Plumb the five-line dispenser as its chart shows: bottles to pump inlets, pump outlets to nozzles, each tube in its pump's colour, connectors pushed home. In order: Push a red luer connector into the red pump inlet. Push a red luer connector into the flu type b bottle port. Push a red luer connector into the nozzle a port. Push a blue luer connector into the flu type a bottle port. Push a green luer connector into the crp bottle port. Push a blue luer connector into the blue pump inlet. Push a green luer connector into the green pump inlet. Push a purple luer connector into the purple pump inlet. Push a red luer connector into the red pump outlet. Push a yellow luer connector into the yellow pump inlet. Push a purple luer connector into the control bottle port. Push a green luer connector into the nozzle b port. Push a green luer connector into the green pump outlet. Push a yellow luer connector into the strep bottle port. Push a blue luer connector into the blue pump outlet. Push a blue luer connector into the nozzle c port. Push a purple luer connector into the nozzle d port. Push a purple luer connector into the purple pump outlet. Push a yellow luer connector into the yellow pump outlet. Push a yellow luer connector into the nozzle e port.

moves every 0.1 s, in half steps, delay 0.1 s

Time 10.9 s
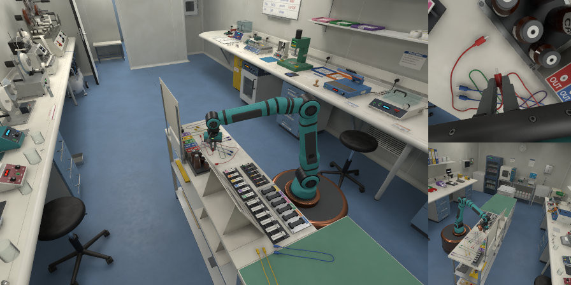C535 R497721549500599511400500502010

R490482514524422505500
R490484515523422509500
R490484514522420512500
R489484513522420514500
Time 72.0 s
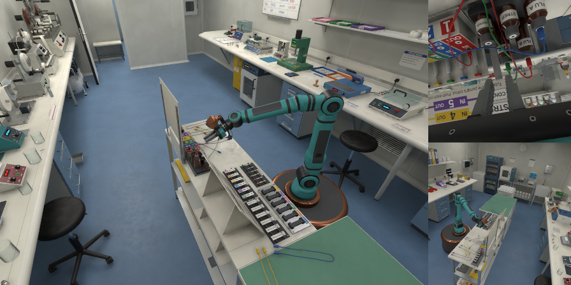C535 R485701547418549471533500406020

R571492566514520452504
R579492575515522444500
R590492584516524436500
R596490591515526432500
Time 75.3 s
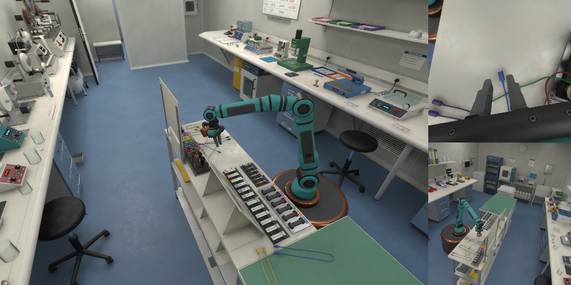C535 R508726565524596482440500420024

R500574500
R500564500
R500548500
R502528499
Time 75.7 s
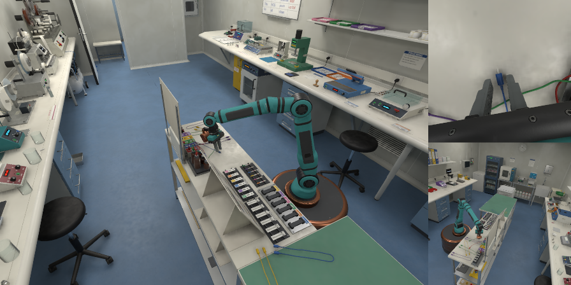C535 R507737565524595482440500420024

hold
hold
hold
R503498500500500500476
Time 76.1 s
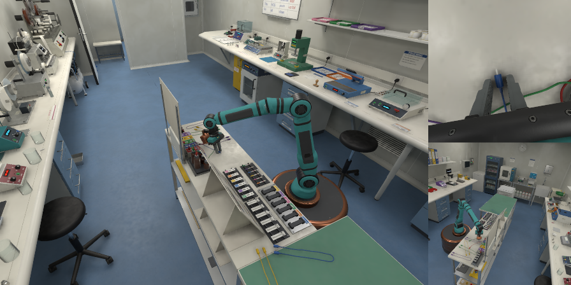C535 R507740565524596482440500420024

hold
hold
hold
hold
hold
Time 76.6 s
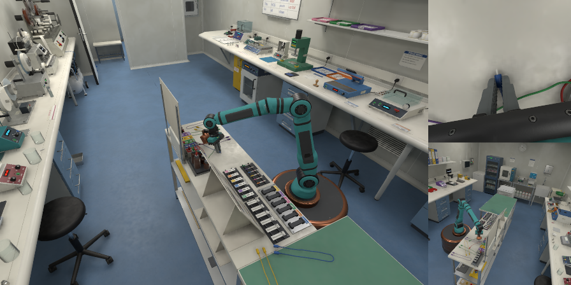C535 R507740565524595482440500420010

R502478499
R502454499501498502500
R494424502507490510500
R485408504512478519500
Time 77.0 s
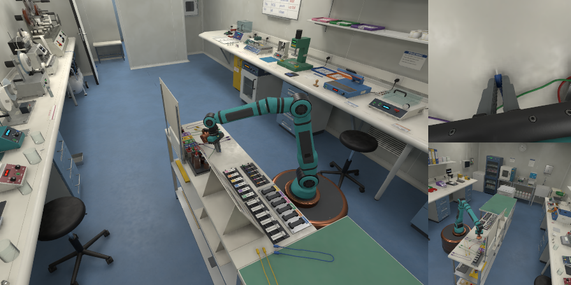C535 R507736565523596482440500420010

R472416509518462531500
R461434510521452541500
R456452513523444549500
R453460514522442554500
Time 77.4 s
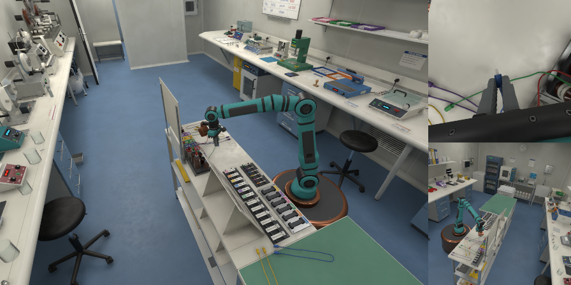C535 R503724567510599494457499410010

R451464513517440558500
R452464515512440559500
R452464514507440560500
R452464514502442560500
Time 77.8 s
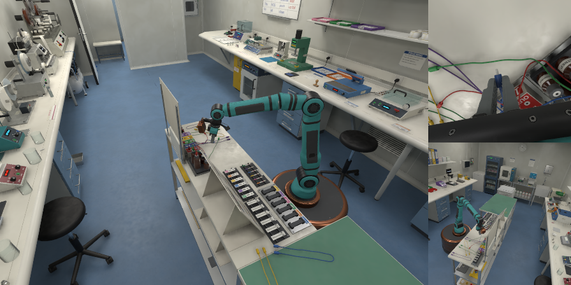C535 R495719569481598502487499401010

R447466513498442562500
R442468511493444564500
R429474507489448565500
R417478502484454568500
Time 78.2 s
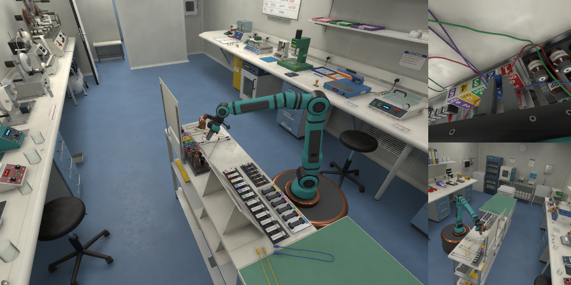C535 R487715570452587490519499402010

R404486497481464567500
R396494492479474565500
R391498489478484562500
R389506486477492558500
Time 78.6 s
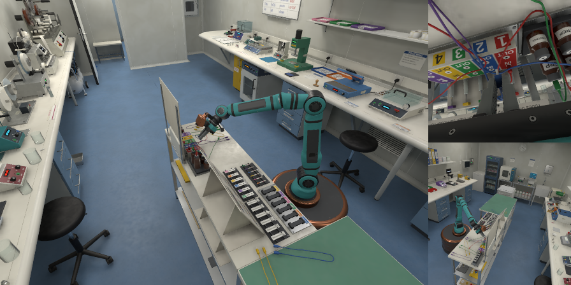C535 R472712569430565470539499408010

R389510485476498555500
R401510486479500547500
R418508487483502538500
R446504493488502526500
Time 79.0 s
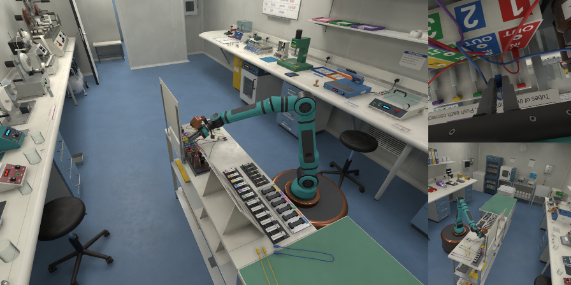C535 R455714567417540462541500409010

hold
hold
hold
hold
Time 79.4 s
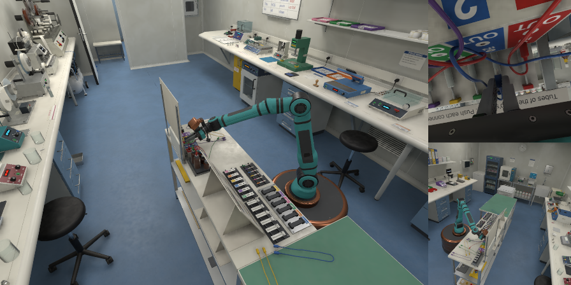C535 R450715566413531461541500409010

hold
hold
hold
hold
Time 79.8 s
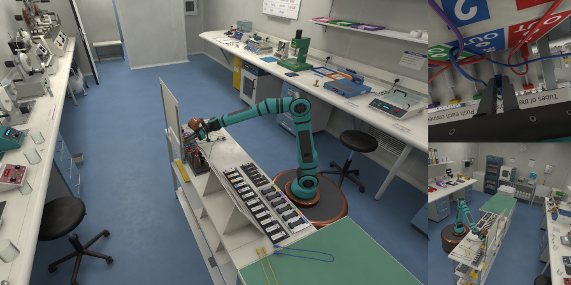C535 R450715566413531461541500409010

hold
hold
R506504501
R510514502
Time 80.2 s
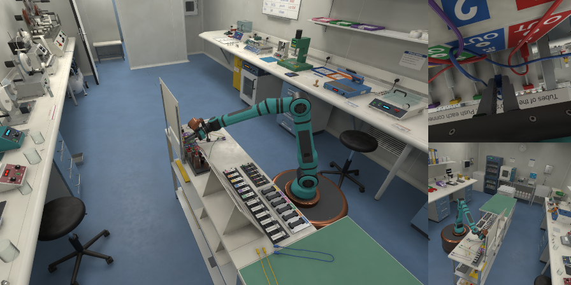C535 R450715566413531461541500409010

R511524505499500502500
R511528505
R507526503
R506520501
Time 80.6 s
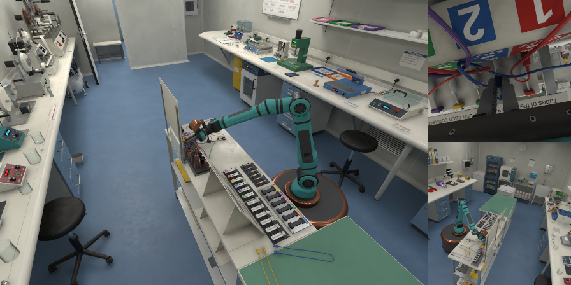C535 R451719567413531461541500409010

R504510500
R503504499
R503500499
hold
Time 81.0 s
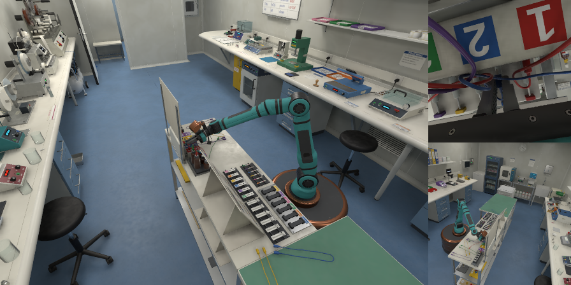C535 R451721567413530461541499409010

hold
hold
hold
R503502499
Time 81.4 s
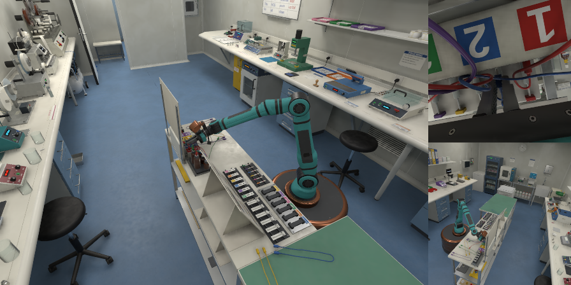C535 R451721567413531461541500409010

R503506499
R503514499
R503516499
R503522499
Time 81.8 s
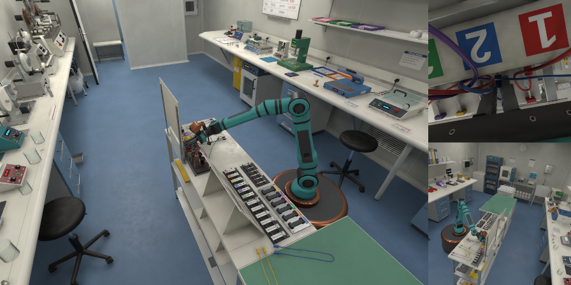C535 R451722567413530461541500409010

R503524499
R503524499
hold
R503504499
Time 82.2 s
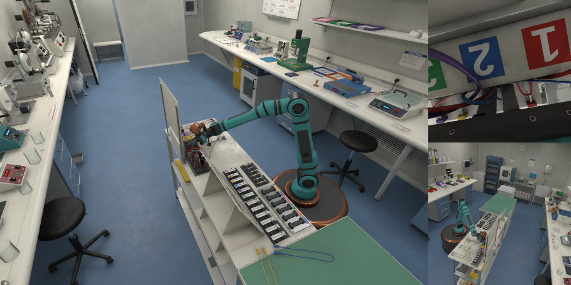C535 R451724567413529461541500409010

R503496499
hold
hold
hold
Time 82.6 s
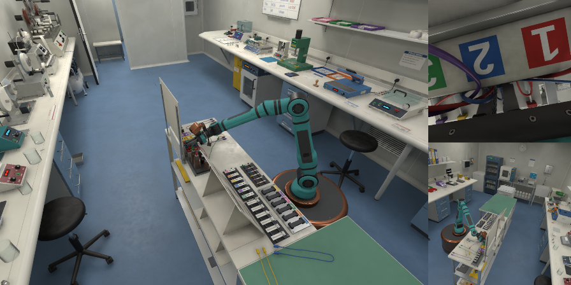C535 R451724567413530461541500409010

hold
hold
hold
R504494500
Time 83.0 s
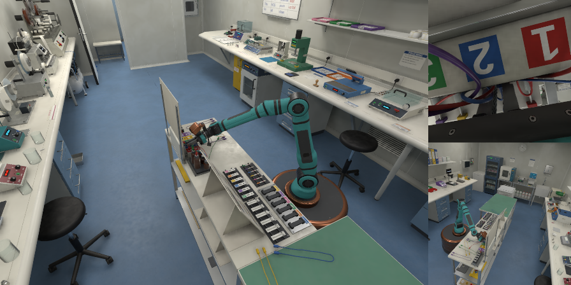C535 R451724567413530461541500409010

hold
hold
R504494500500500500510
hold
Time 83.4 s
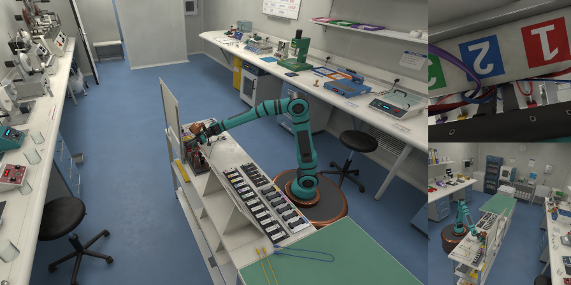C535 R451724567413531461541500409010

hold
hold
hold
hold
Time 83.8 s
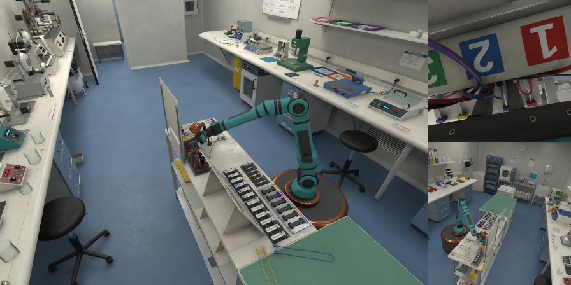C535 R452724568413531461541499409020

hold
hold
hold
hold
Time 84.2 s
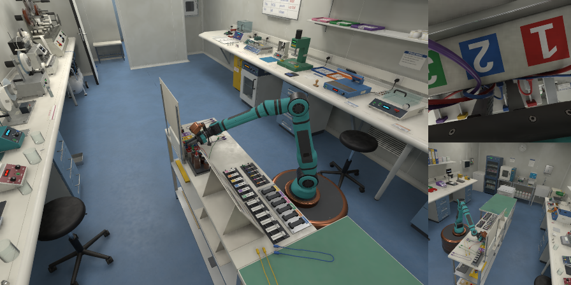C535 R452724567413531461541499409020

hold
hold
hold
hold
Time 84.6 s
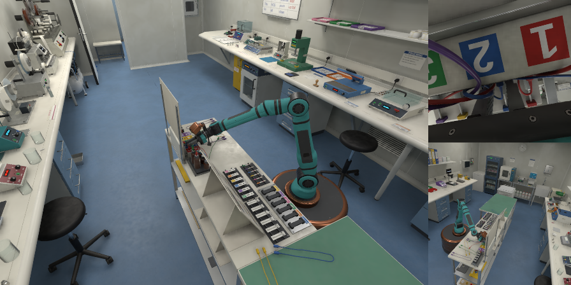C535 R452724567413531461541499409020

hold
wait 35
R504494500
R521484507
R543470517503498499500
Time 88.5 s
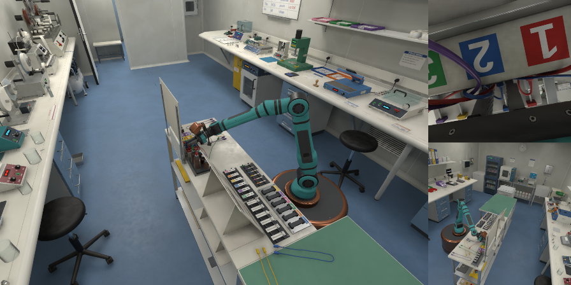C535 R452724567413531461541499409020

R570454533505496493500
R592444545509492484500
R603446558515488472500
R608450561520482461500
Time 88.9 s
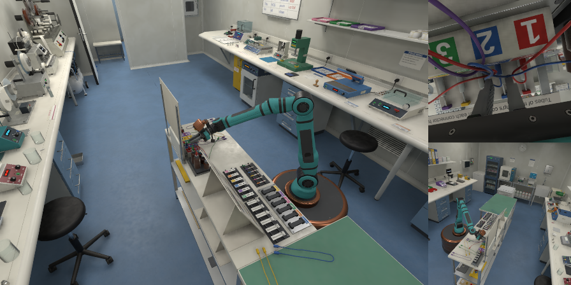C535 R460719571415533460542500409020

R612454568525480454500
R615456573528478449504
R619456578532478447500
R622454580534478446500
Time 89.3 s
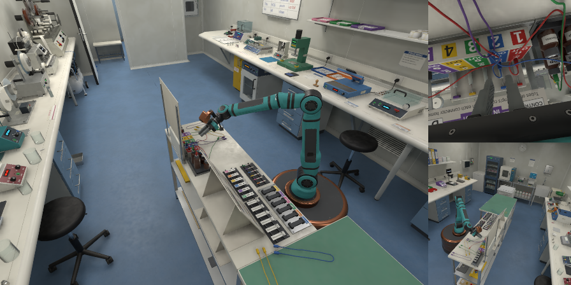C535 R476712581428555457551500414024

R623454579539478447500
R621454578539476449500
R618454576538476451500
R613454573538478454500
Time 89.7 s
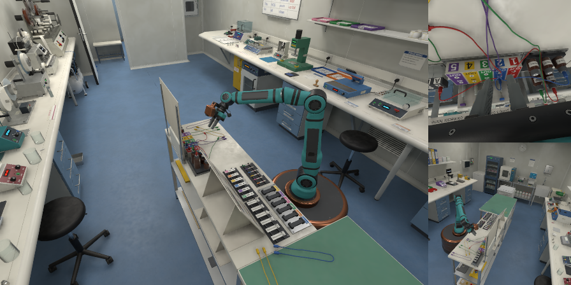C535 R495705593451579463562501421024

R598460561533482460500
R578468548528486469500
R551478531519490479500
hold
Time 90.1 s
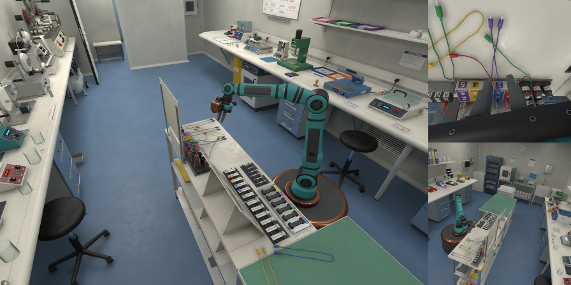C535 R510699603473593474569500428024

hold
hold
hold
hold
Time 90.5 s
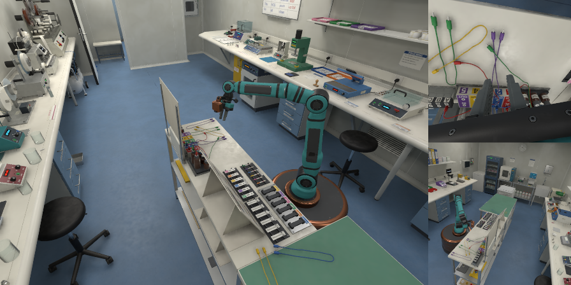C535 R513698605478595478571500430024

hold
hold
R501500499
hold
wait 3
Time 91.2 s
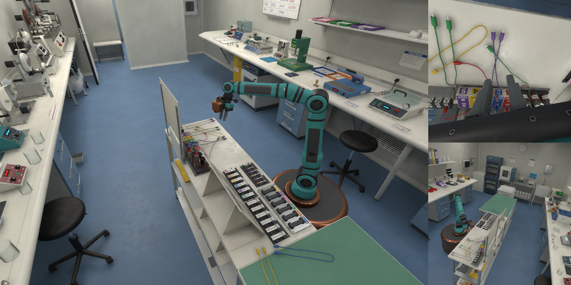C535 R513698605478595478571500430024

R500512497507492493500
R496528499514484486500
R490552498527474476500
R486566500536468472500
R483576499545462469500
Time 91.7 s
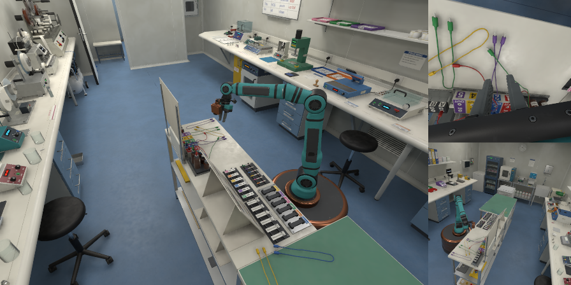C535 R512702605485597482576500435024

R482582499549460469500
R482580498551460471500
R483576499548462474500
R486562499542468481500
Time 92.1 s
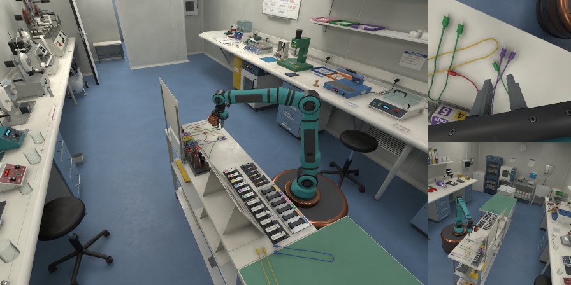C535 R509715605503600505587500451024

R489546501531476487500
R493528499520484491500
hold
R501502497
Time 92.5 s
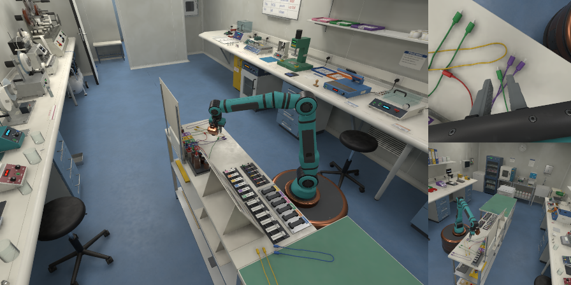C535 R507724605510596525594500465024

hold
hold
hold
R501520502
R499542503
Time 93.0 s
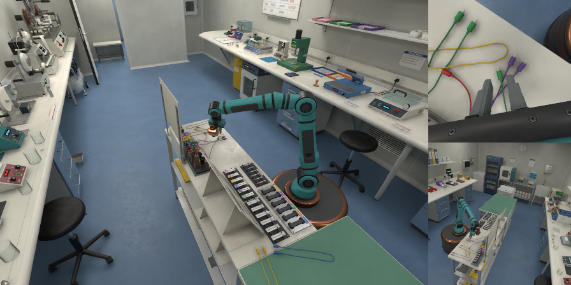C535 R507724605510596527594499467024

R497564503
R494572502
R496562501
R498548501
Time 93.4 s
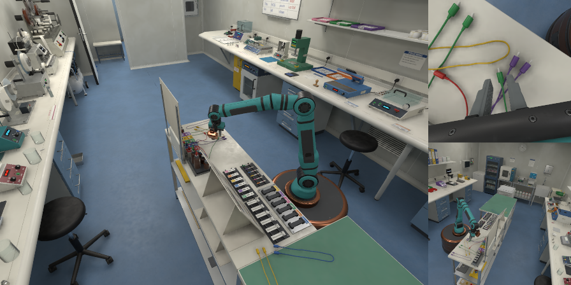C535 R506732606510596527594499467024

R500526500
hold
hold
hold
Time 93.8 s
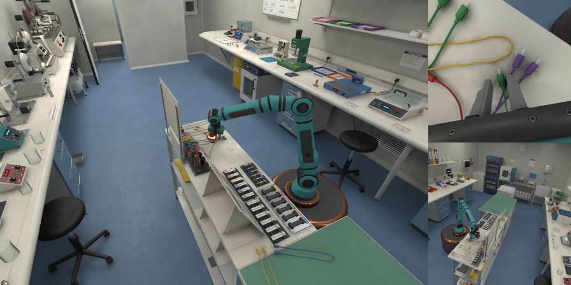C535 R506739606510596527594499467024

R502498499501500502476
hold
hold
hold
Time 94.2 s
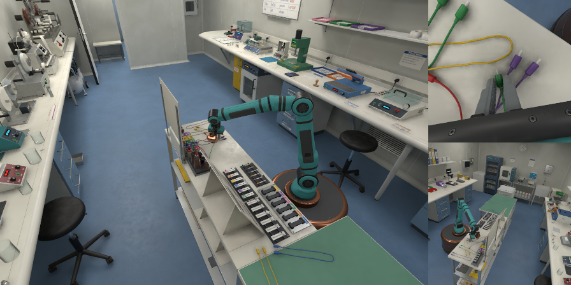C535 R506739606510596527594500467011

hold
hold
R502478499
R502458499
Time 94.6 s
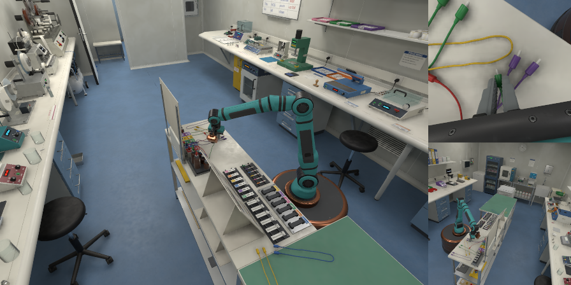C535 R506739606510596527594500467010

R502440499
R502436499
R502452499
hold
